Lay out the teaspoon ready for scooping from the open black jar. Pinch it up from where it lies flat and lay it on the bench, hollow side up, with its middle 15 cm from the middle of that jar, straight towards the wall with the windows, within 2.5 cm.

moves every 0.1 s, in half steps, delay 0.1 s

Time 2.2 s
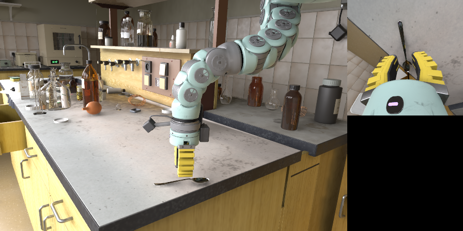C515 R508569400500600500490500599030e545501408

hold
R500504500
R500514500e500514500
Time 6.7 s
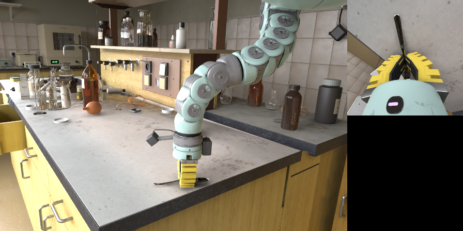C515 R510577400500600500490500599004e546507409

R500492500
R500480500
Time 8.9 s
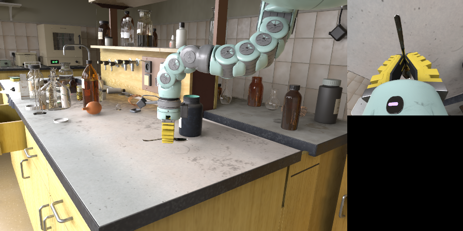C515 R498566445500600500505500600002e534506430

R473504594500508500500
R480510584500508500500
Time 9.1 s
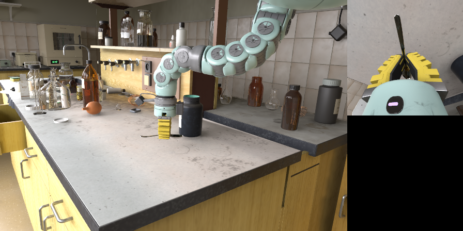C515 R494566456500600500508500600002e530506438

R480514575502508501500
R483520563500506500500
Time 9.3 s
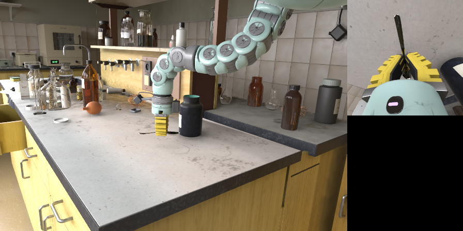C515 R493567463500600500510500599002e527506446

R486524549500506500500
R490528535
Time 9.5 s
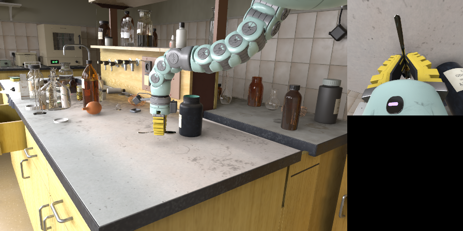C515 R490569472501600500513500599002e524505453

R494530522501502503500
R497526512501502503500
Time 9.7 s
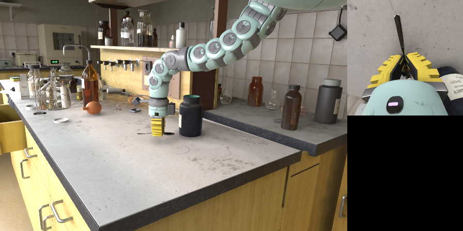C515 R489573475501600500515500599002e522505459

R498520504
R499512502
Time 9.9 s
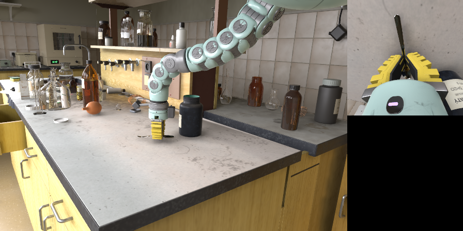C515 R489575477501600500516500599002e522505461

hold
R500502500
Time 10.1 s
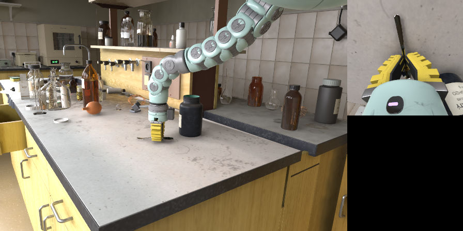C515 R489577477500600500516500599002e521505462

hold
R500500500
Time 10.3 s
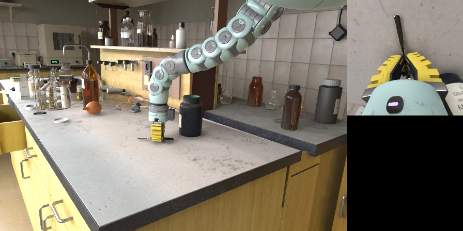C515 R489577477500600500516500599002e522505462

hold
R500502500
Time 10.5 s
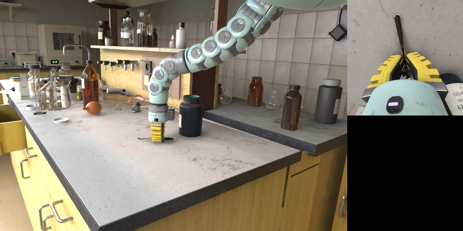C515 R489577477500600500516500599002e522505463

R500504500500500500513
R500504500
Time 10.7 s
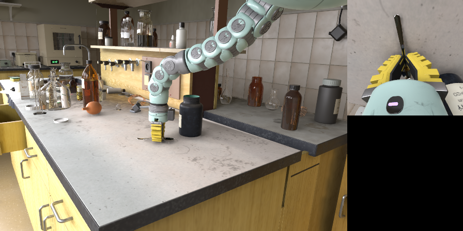C515 R489577477500600500516500599002e522505463

hold
hold
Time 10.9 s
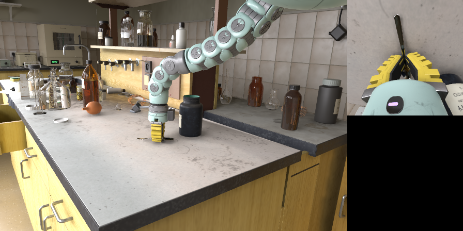C515 R489578477500600500516500599003e521505463

hold
hold
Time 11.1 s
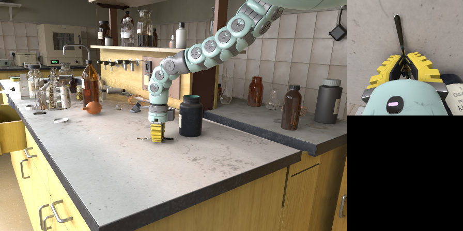C515 R489578477500600500516500599010e521505463

R499502497500500500509
R499490497
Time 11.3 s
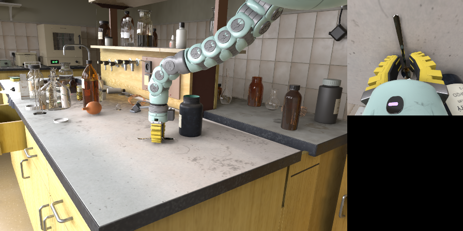C515 R489578478500600500516500599019e521505463

R500476496498500499540
R501454498500500500540
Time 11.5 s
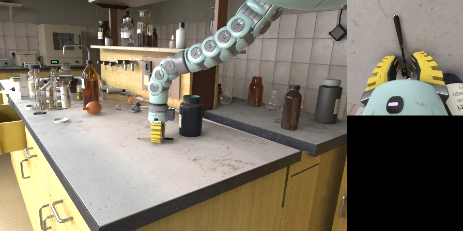C515 R489577477500600500516500599030e522505462

R500436500500500500540
R499420497500500500540
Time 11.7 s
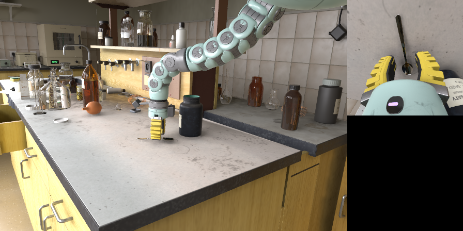C515 R489574477500600500516500599043e523505460

R500414500
R499428497
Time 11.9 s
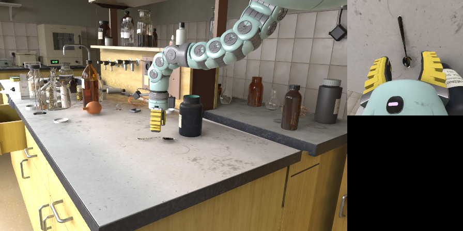C515 R489566477500600500516500599060e523503457

R498448499
R498472499
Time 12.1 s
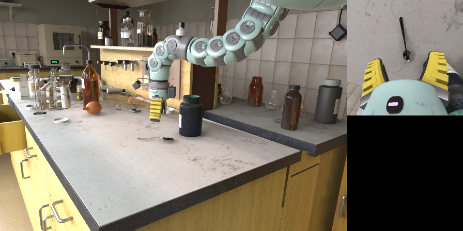C515 R489556477499600500517500599080e523501454

hold
hold
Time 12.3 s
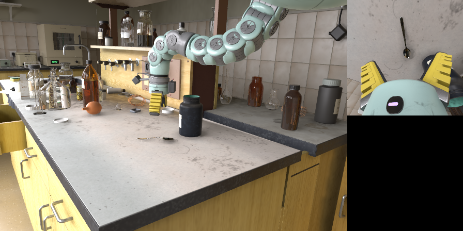C515 R489553477499600501517500599087e522499454

hold
hold
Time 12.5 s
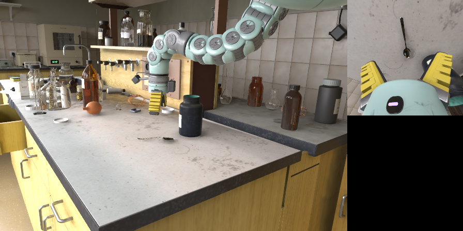C515 R489552477500600500516500599087e522499454

hold
hold
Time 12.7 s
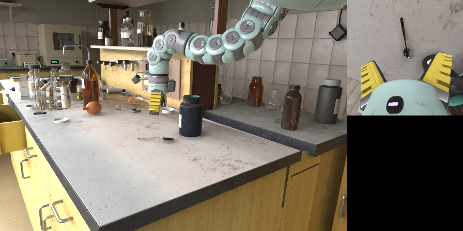C515 R489552477500600500516500599087e522499454

hold
hold
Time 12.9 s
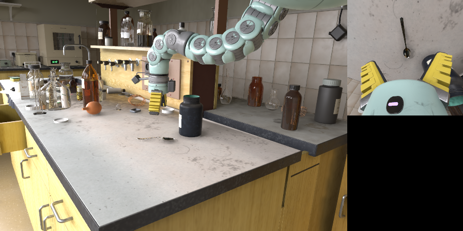C515 R489552477500600500516500599087e522499454

hold
hold
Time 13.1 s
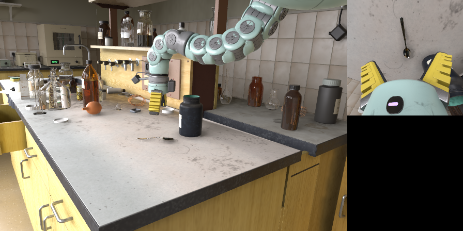C515 R489552477500600500516500599087e522499454

done
